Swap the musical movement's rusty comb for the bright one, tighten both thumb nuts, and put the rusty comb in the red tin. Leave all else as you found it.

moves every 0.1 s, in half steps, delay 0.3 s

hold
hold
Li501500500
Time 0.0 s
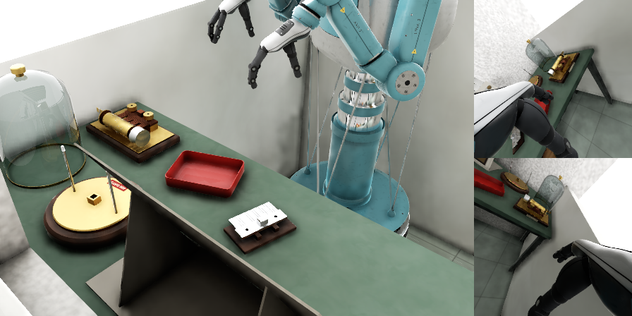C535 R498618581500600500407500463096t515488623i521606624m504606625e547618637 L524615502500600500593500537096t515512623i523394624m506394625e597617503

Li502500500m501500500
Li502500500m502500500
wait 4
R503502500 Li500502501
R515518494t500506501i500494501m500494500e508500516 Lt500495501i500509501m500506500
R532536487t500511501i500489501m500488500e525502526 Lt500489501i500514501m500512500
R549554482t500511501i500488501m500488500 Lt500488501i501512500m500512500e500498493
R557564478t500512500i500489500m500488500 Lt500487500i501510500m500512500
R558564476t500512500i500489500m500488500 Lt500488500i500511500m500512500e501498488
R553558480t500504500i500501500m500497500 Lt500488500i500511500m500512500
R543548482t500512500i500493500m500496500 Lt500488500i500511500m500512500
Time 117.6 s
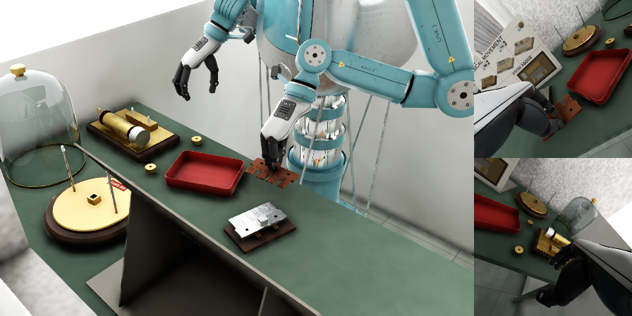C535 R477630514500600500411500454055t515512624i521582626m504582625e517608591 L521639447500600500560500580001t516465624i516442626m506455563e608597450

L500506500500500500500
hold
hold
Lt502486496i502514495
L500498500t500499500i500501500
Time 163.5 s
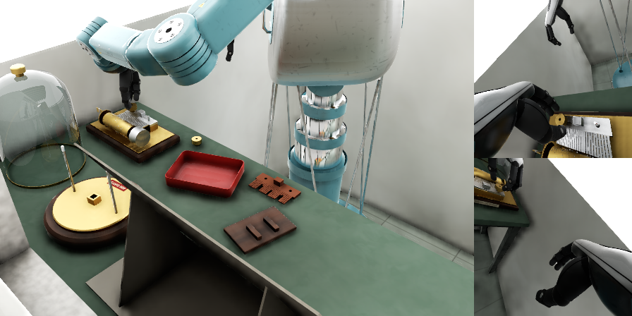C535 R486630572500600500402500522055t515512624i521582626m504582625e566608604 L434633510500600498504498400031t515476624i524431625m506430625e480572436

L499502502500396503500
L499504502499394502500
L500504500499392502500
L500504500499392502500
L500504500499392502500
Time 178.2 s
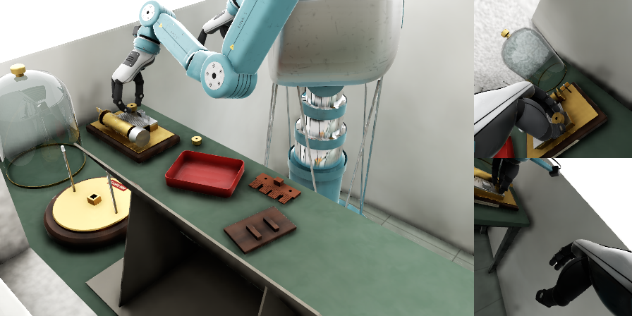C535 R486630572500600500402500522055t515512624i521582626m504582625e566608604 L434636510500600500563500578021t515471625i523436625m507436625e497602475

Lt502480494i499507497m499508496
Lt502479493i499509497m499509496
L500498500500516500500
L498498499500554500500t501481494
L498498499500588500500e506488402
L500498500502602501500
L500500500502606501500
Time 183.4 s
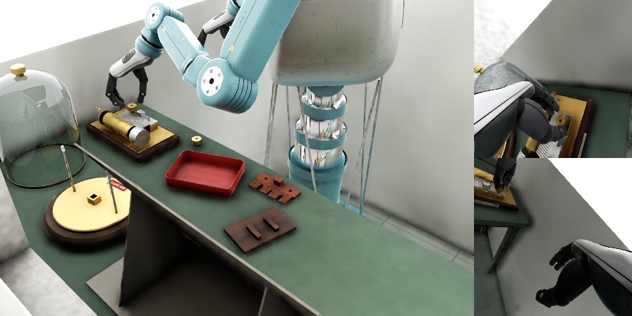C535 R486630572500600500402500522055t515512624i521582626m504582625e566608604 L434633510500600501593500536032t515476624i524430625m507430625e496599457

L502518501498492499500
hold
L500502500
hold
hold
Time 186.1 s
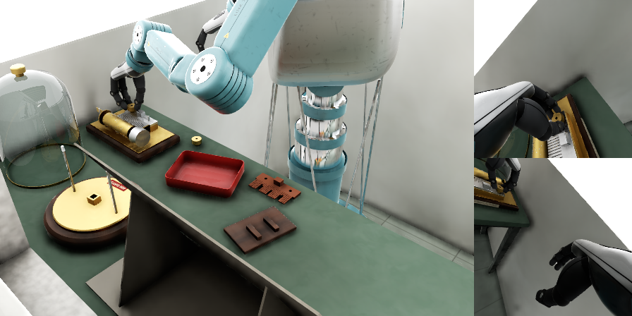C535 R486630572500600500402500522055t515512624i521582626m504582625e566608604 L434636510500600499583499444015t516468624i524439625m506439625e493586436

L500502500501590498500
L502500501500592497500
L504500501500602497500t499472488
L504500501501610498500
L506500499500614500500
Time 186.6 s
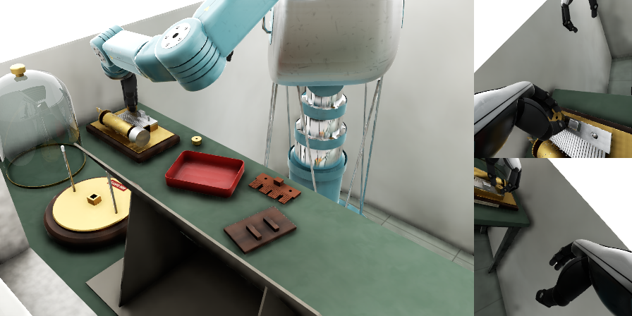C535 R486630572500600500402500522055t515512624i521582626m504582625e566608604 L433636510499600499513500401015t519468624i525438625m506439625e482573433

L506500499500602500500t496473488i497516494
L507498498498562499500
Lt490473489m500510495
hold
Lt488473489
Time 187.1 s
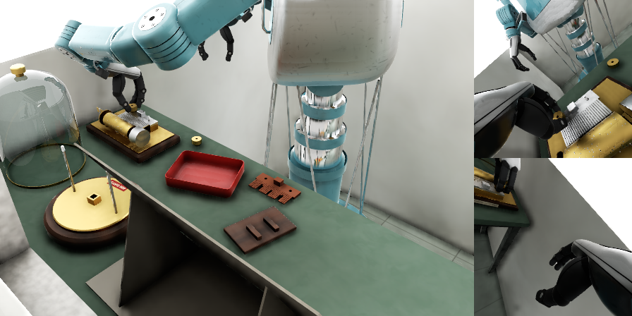C535 R486630572500600500402500522055t515512624i521582626m504582625e566608604 L433636511500600501430501428013t524467623i524437625m505442624e469572453

Lt493476490i498515494m500509495
L505496496t494489497i499507498m501504498
L502492497t500501500i500499500m501500500
L502488497t500501500m500499500
L504482495t500501500i500499500m500498500
L512478491497484500500t500501500i500498500m500499499
L526476485498462499500t499504500i500496500m500496500
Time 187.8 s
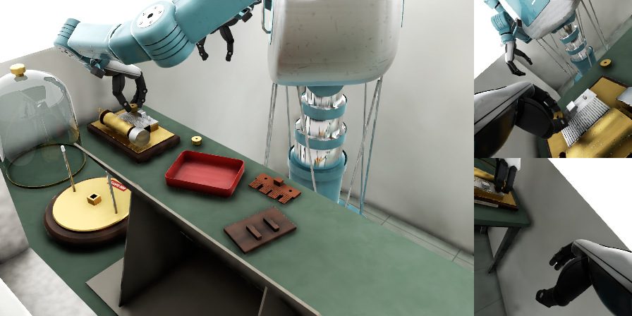C535 R485630572500600500402500522055t515512624i521582626m504582625e566608604 L434636510500600501428500431014t525468624i524436625m505442625e468571456

L550482470500434500500t495508500i500493500m501490500
L570490460500412500500t493507500i500496500e584484361
L578496456500404500500t493505500i500498500
L576500459503406500500t495502501m501497501
L572500464503412500500
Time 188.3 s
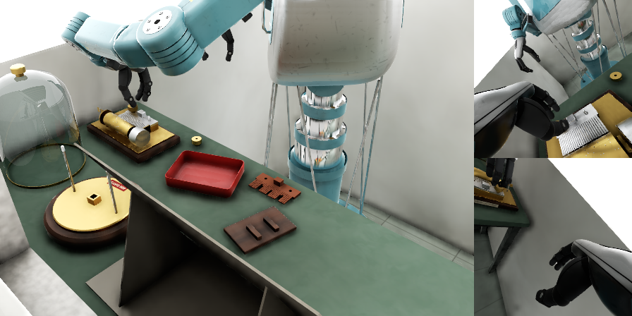C535 R486630572500600500402500522055t515512624i521582626m504582625e566608604 L439631507500600499448499415024t523473624i524431625m505435625e475571441

L567498468503420500500e581470436
L560498470503426500500e576482452
L557504470501428498500
L557508470500428500500
L557512470500426500500
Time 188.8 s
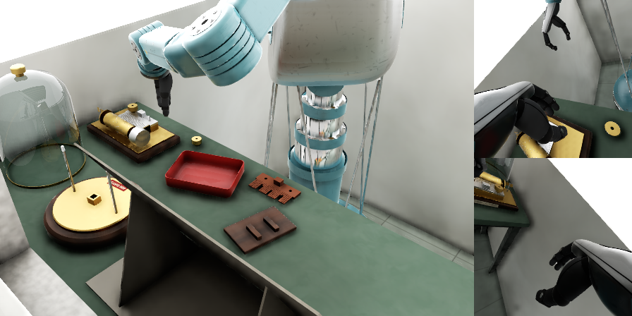C535 R486630572500600500402500522055t515512624i521582626m504582625e566608604 L459630497500600499526499404034t516477625i524429625m506429626e498562414

L546528475500420500500
L536552479500412500500
L522562487499426502500
L510558493499452502500
L501538498499476502500
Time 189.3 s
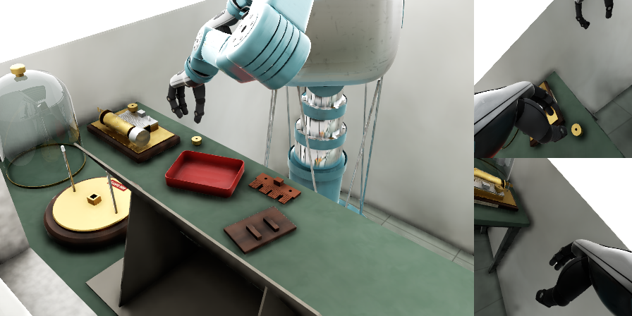C535 R486630572500600500402500522055t515512624i521582626m504582625e566608604 L473633489501600500581499441033t516477625i524429625m506429626e514562408

L500516500
hold
hold
hold
L498502506
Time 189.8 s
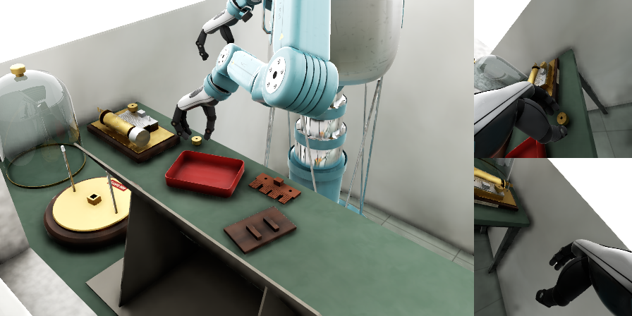C535 R486630572500600500402500522055t515512624i521582626m504582625e566608604 L476644488500600500597500476033t516477625i524429625m506429626e525577415

L496504509
L497502508
hold
L500500500
hold
hold
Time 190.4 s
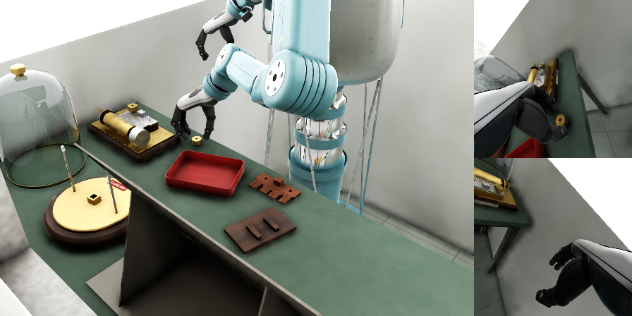C535 R486630572500600500402500522055t515512624i521582626m504582625e566608604 L476645489500600500597500476033t516477625i524429625m506429626e525579416

L498508499t500494500i500504500m500506500
L498516499501500498500
L500518500t500494500i500505500m500506500
L500514500t500495500i500505500m500506500
L500508500t499495500i500505500m500506500
L500504500t499500500i500505500m500506500
Lt500495498i500502499m500502498
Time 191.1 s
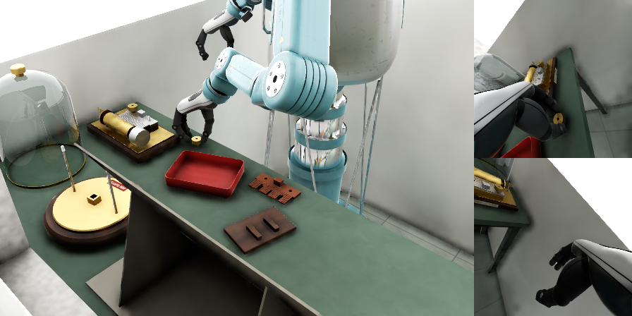C535 R486630572500600500402500522055t515512624i521582626m504582625e566608604 L476647489500600500597500476023t516472625i524433625m506435626e525579417

Lt501487496i499504498m500505497
Lt502479493i498507497m500507496
Lt502479493i498508497m499508496
Lt502481494
Li499509498
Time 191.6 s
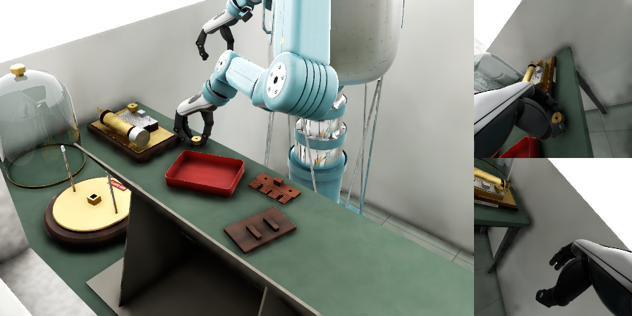C535 R486630572500600500402500522055t515512624i521582626m504582625e566608604 L476649489500600500597500476017t515470624i524437625m506439625e526580417

Lm500508497
L500498500
L500482500
L500460500500496500500
L496434502500472500500
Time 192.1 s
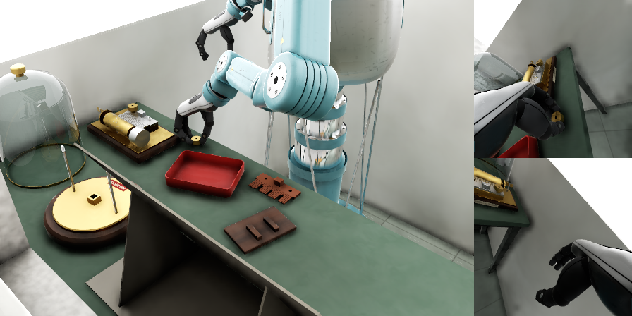C535 R486630572500600500402500522055t515512624i521582626m504582625e566608604 L476649489500600500597500476016t515468624i524436625m506439625e526580417

L489418504497444500500
L466422512497426500500
L439440522500418500500e472608624
L416466529500416500500
L406488535498418499500
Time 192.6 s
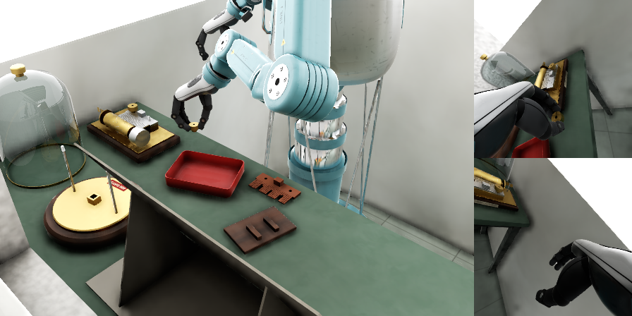C535 R486630572500600500402500522055t515512624i521582626m504582625e566608604 L475636489500600500600500496016t515468624i524436625m506439625e526583419

L411498536500426500500e454556665
L422504531499436502500e484540668
L446516522499450502500i498510497e501522638
L468526513498464499500e501508588
L484522505499478502500
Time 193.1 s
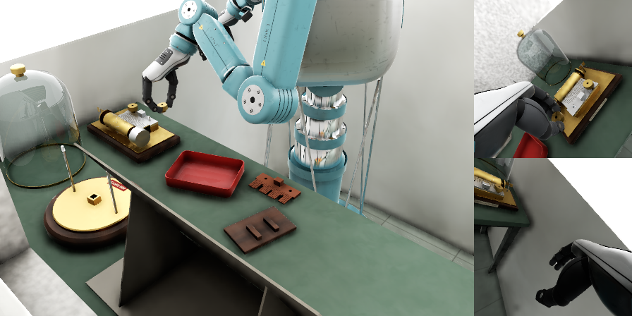C535 R486630572500600500402500522055t515512624i521582626m504582625e566608604 L454628496500600501578499563016t515468624i524436625m506439625e515605456

L493510502
L499502502
hold
hold
L502500501
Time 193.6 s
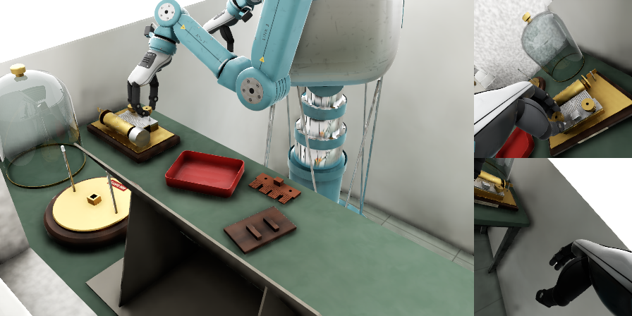C535 R486630572500600500402500522055t515512624i521582626m504582625e566608604 L446632499500600500557500582016t515468624i524436625m506439625e515608477

L504502501
L503504500
L501506498
L500508500
L500508500
L500506500
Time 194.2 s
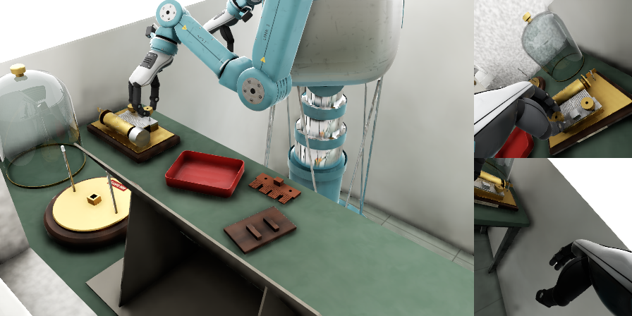C535 R486630572500600500402500522055t515512624i521582626m504582625e566608604 L447633499500600500557500582016t515468624i524436625m506439625e516608477

hold
L500500500
hold
hold
L500506500
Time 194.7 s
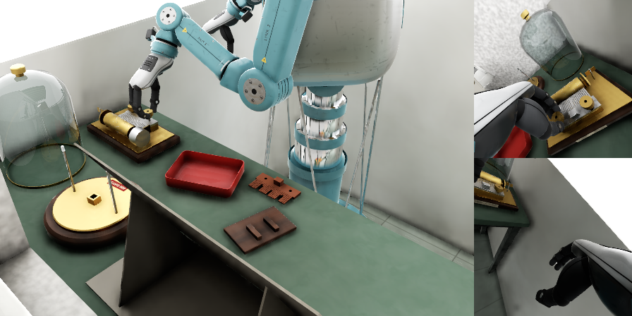C535 R486630572500600500402500522055t515512624i521582626m504582625e566608604 L447635499500600500557500582016t515468624i524436625m506439625e516608477

L502510501500508500500
L501508498500544500500
L501502498500582500500e518494403
L501502498500602500500
L500502500501608498500
L500502500501610498500e492452367
L500502500501610498500
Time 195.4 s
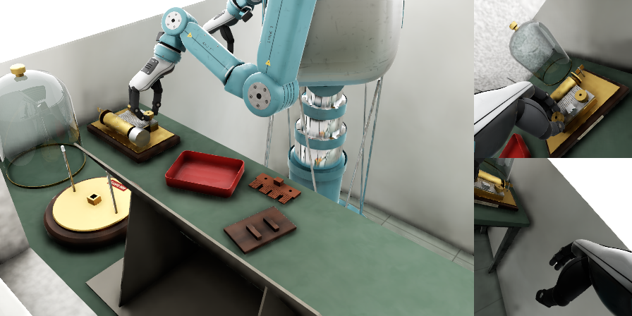C535 R486630572500600500402500522055t515512624i521582626m504582625e566608604 L447636499500600500579500562016t516468624i523436625m506439625e519608467

L500502500501608498500
L502502501503608500500m500506498
L502502504504610498500
L503502502502608497500
L502502501501606498500i499511496e422422471
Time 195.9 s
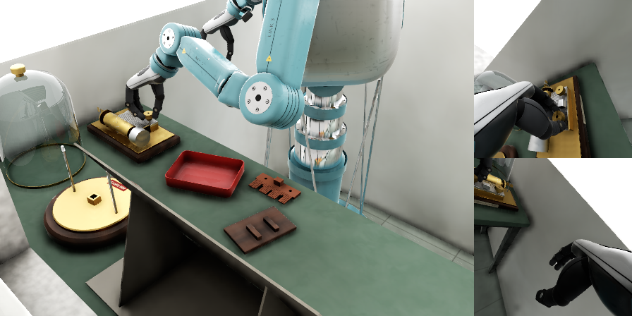C535 R486630571500600500402500522055t515512624i521582626m504582625e566608604 L446636498500600499595499469015t518468624i522436625m506441624e515595434

L502502501501604498500e421438496
L501502498501604498500
L501502498501606498500
L502502501501608498500
L502500501500610497500
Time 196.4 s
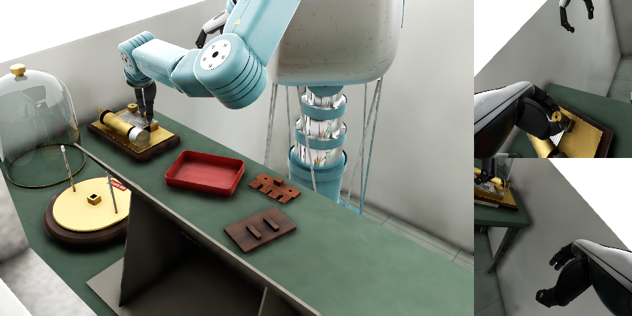C535 R486630572500600500402500522055t515512624i521582626m504582625e566608604 L446636498499600499528499404015t515468624i523436625m506440625e497574422

L503500500498610499500
L503500500500608500500
L503500500499608502500
L501500498497608500500
L500500500497608500500e453478570
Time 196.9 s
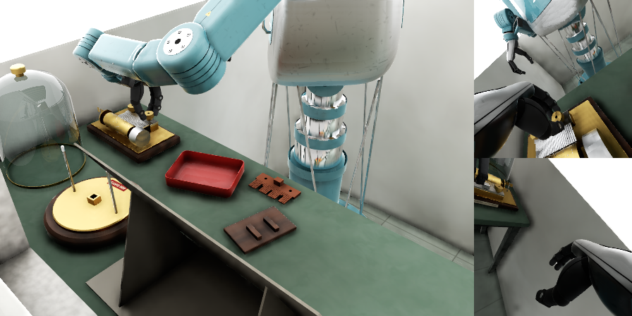C535 R486630572500600500402500522055t515512624i521582626m504582625e566608604 L446636499500600501437501423015t515468624i524436625m506439625e481575438

L500500500497608500500e452458557
L501500498499608502500e454446548
L501500498499604502500e463446540
L500500497499568502500
L500500497500528500500
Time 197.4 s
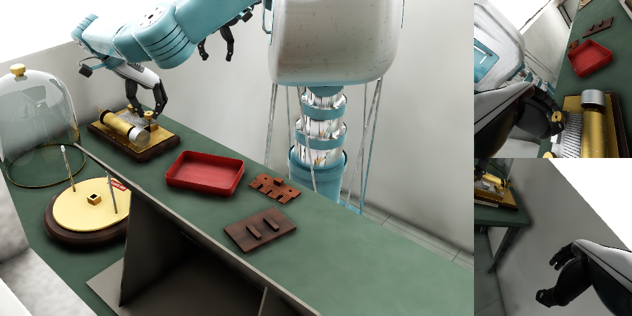C535 R486630572500600500402500522055t515512624i521582626m504582625e566608604 L446636499501600501400500510015t515468624i524436625m506439625e467571456

hold
hold
L498498499t502486496i499509498m500505498e497492500
L498494499t501495499i500503499m500502499e494486498
L500488497t500501500i500499500m500499500e494484495
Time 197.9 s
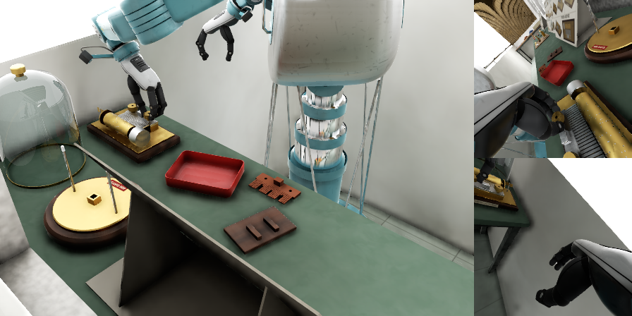C535 R486630572500600500402500522055t515512624i521582626m504582625e566608604 L446636499501600501418500557015t515468624i524436625m506439625e462564462

L501484496499492502500t500501500m500499500e496484489
L500486497499454502500t500500499i500498500m500498500e503492480
L500494500500416500500t501501500i500497500m500498500e512504464
L500498500500396500500t501505500i500494500m500494500
L500498500500392500500t500506500m500493500
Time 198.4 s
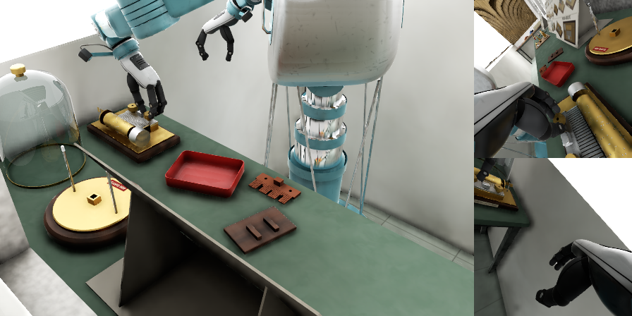C535 R486630572500600500402500522055t515512624i521582626m504582625e566608604 L446634499500600500417500556019t514471625i524436625m506438626e461561461

L500496500502392501500i500498500
L500496500502392501500t500502500
L500496500502392501500
L499498502503392500500
L500498500503392500500
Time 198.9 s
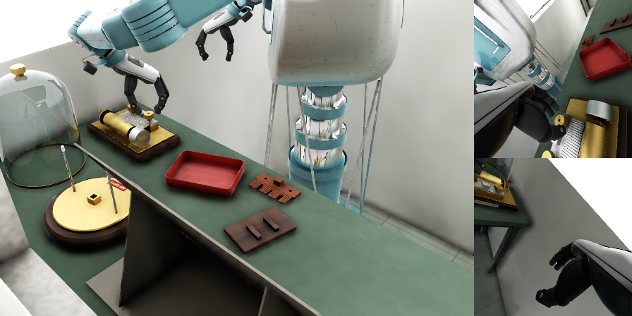C535 R486630572500600500402500522055t515512624i521582626m504582625e566608604 L446633498500600499404500472031t515476624i524430625m506431625e467562447

L500498500500394500500e552478427
L500498500502402501500
L502500501502408501500
L502502501502414501500
L503500502502420501500e534502475
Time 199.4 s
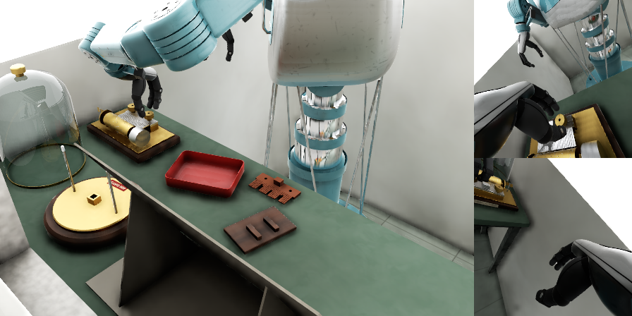C535 R486630572500600500402500522055t515512624i521582626m504582625e566608604 L446632498501600499470499405031t515476624i524430625m506430625e480561427

L503498502502424501500e540526483
L502498504502420501500e549554492
L500500503500412500500e552572504
L497502500500402500500
L497502498499396502500
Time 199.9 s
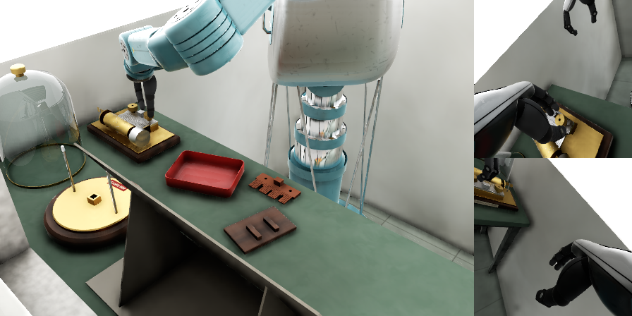C535 R486630572500600500402500522055t515512624i521582626m504582625e566608604 L447632498501600499545499411031t515476624i524430625m506430625e490560418

L497502500499392502500
L499502502499390502500
L500504500499390502500
L500504500497392500500
L502504501496406499500
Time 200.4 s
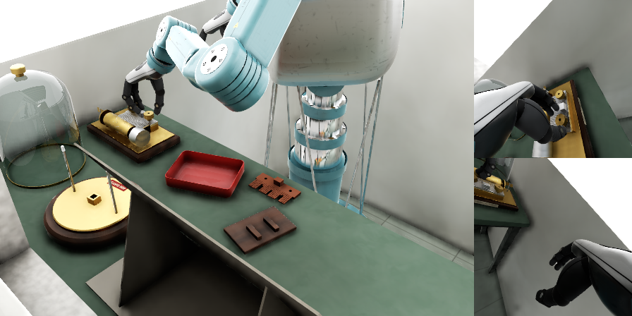C535 R486630572500600500402500522055t515512624i521582626m504582625e566608604 L446633499501600500597499477031t515476624i524430625m506430625e499580425

L503502502497436500500
L503502502498460499500
L500502503498470499500
L494498511500472500500e543542580
L499500504500472500500e575554604
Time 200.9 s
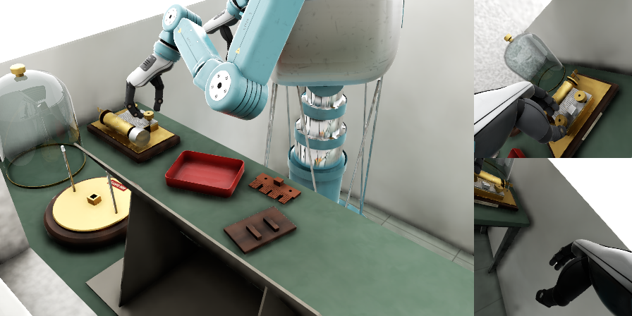C535 R486630572500600500402500522055t515512624i521582626m504582625e566608604 L446633498499600501581500558031t515476624i524430625m506430625e501598449

L506504495497470498500e563538592
L504506495497474500500e536518569
L501514498498484499500
L502518501
hold
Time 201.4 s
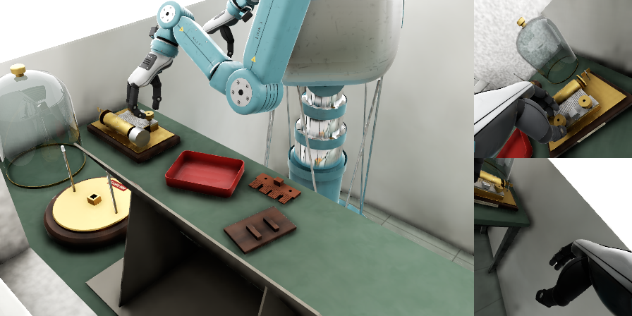C535 R486630572500600500402500522055t515512624i521582626m504582625e566608604 L446633499500600501562499578031t515476624i524430625m506430625e511606468

L500504500
hold
hold
Lt500498500m500501500
Lt500494500i500504500m500505500
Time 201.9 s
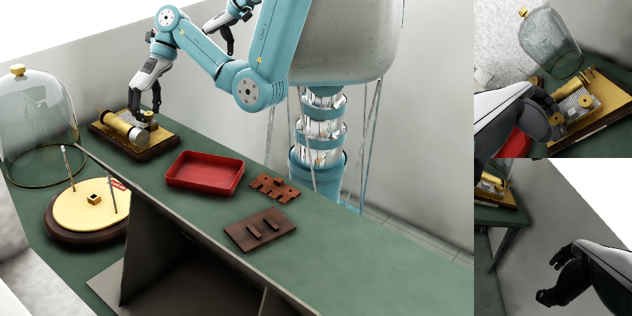C535 R486630572500600500402500522055t515512624i521582626m504582625e566608604 L446636499501600500556500583031t515476624i524430625m506430625e513607473

hold
Lt500495500i500504500m500505500
Lt500498500i500504500m500505500
Lt500501500i500504500m500505500
L500500500i500504500m500505500
Lt500497499i500501500m500501499
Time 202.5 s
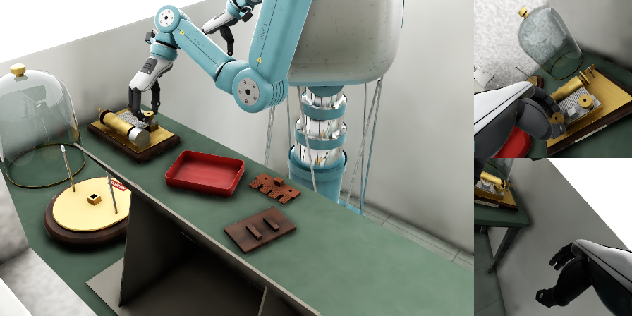C535 R486630572500600500402500522055t515512624i521582626m504582625e566608604 L446636499501600500557500582022t515472625i524434625m506435626e513607473

Lt501490498i499503499m500503498
Lt501484496i499506498m500506497
L500500500500502500500t502482494i499508497m500508496
L500500500502530501500m500509496
L498500499500572503500t502483494i498509497m500509496
L498498499499598502500t502482495
L500498500500606500500t502481494i498510497
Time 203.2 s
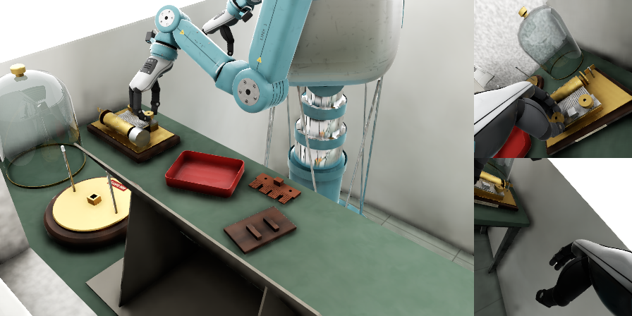C535 R486630572500600500402500522055t515512624i521582626m504582625e566608604 L447636499501600500557500582016t515469624i524437625m506439625e513607473

L499498502501608498500e494452371
L499498502503608500500t501481494
L502498501502606501500
L502498504503606500500
L504500505501608498500
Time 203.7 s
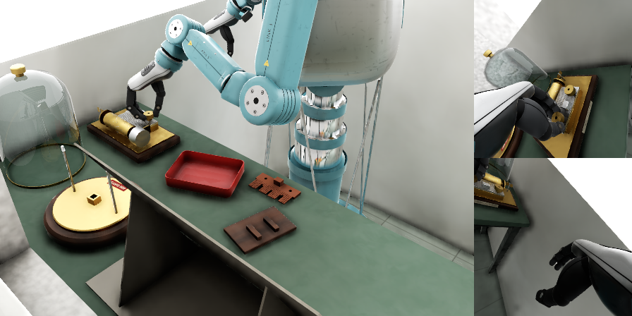C535 R486630572500600500402500522055t515512624i521582626m504582625e566608604 L446636498500600499599500515016t515469624i523438625m507440625e516601446

L504500505501608498500t499482494i500509497m499508497
L503500502501604498500e430418467
L502500501501598498500e425428486
L501500498501596498500
L501500498501598498500
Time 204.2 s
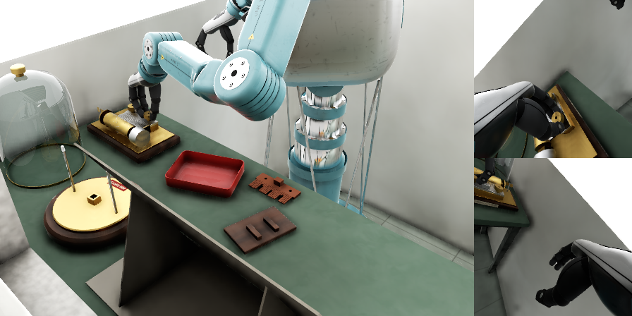C535 R486630572500600500402500522055t515512624i521582626m504582625e566608604 L446636498500600499568499426016t514469624i523438625m506440625e505580423

L503500500501602498500
L503500500501606498500
L503498500498608499500
L503498500498608499500t503482494i499510497
L503498500498606499500e441494578
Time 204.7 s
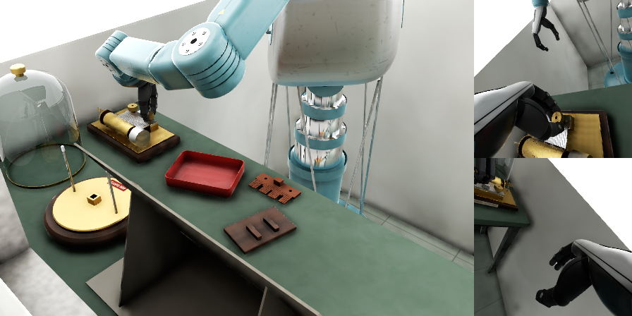C535 R486630572500600500402500522055t515512624i521582626m504582625e566608604 L446636499499600500485500401015t514469624i524437625m506440625e489572427

L503498500499606502500
L501500498499608502500
L501500498497608500500
L501498498497606500500e460470557
L501498498499606502500e456446545
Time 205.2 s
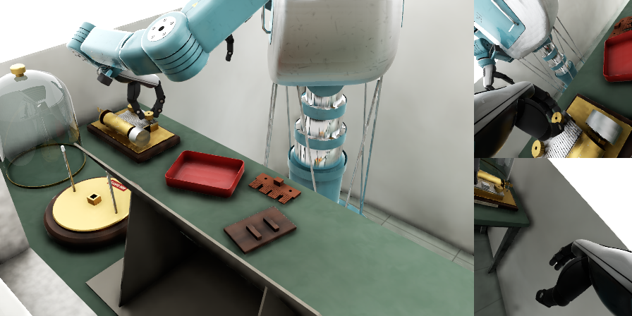C535 R485630572500600500402500522055t515512624i521582626m504582625e566608604 L446636499500600501410500457015t514469624i524438625m506440625e473573446

L500498497499588502500e466452532
L500498497499546502500
hold
hold
hold
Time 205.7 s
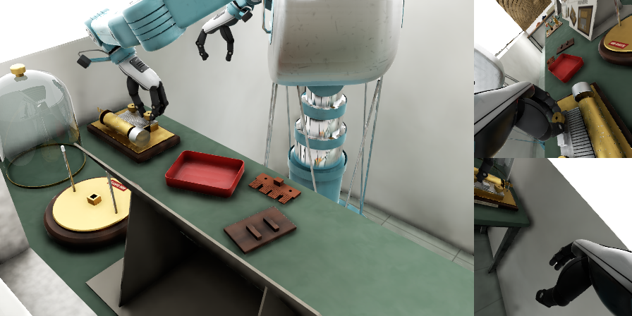C535 R486630572500600500402500522055t515512624i521582626m504582625e566608604 L447636499500600500411500546015t515470624i524438625m506441625e463565460

L498496499t502484495i498507498m500505498
L500492497t501494498i499503499m500502499
L500486497t500501500i501500500m500499500
L498482499500492500500t500501500i501499500e495482494
L498486499500456500500t500501500i500498500m500498500e496482482
L500494500500418500500t500502500i500497500m500497500e508494463
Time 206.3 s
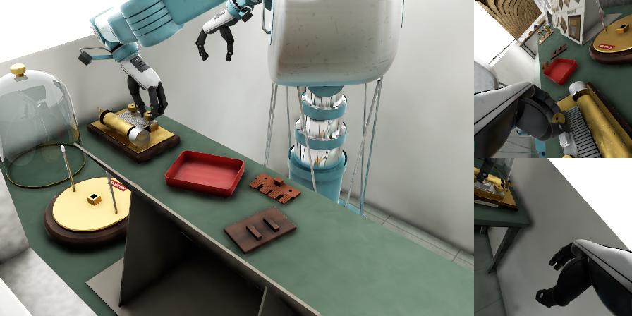C535 R486630572500600500402500522055t515512624i521582626m504582625e566608604 L447636499500600500414500551017t515471624i524438625m506440625e463564460

L499498502500398500500t500505500i500493500m500491500
L499498502500394500500i500494500
L500498500502392501500
L501496498502392501500
L500496500500394500500
